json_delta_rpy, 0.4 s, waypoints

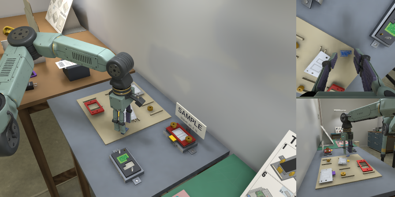R 614 -93 49, 0 0 -100, -97 -25 0, 47. Base. Camera 165 -621 673, 59 54 -59, 68 -73 1

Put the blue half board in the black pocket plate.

{"arm": {"position": {"x": -1.2, "y": -0.3, "z": -24.9}, "rotation": {"roll": 0.1, "pitch": 0.0, "yaw": -0.2}}}
